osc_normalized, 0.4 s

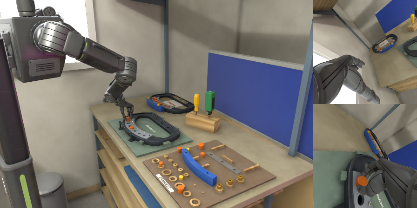R 502 24 62, 5 -12 -99, 96 27 1, 24, tips 12 21 104, 20 58 105, 6 58 105, -9 36 47, -18 35 43. L 383 402 488, 1 0 -100, -100 0 -1, 81, tips 13 10 103, 18 -89 104, 3 -90 105, -11 -90 102, -24 -88 86. Base. Camera -247 -1087 609, 62 71 -33, 75 -67 -2

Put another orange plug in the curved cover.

[0.005, -0.015, -0.051, 0.076, 0.010, -0.003, 0.77, 0.000, 0.000, 0.000, 0.000, 0.000, 0.000, 0.000, 0.000, 0.000, 0.000, 0.000, 0.000, 0.000, 0.000, 0.000, 0.000, 0.000, 0.000, 0.000, 0.000, 0.000, -1.00, 0.000, 0.000, 0.000, 0.000, 0.000, 0.000, 0.000, 0.000, 0.000, 0.000, 0.000, 0.000, 0.000, 0.000, 0.000, 0.000, 0.000, 0.000]
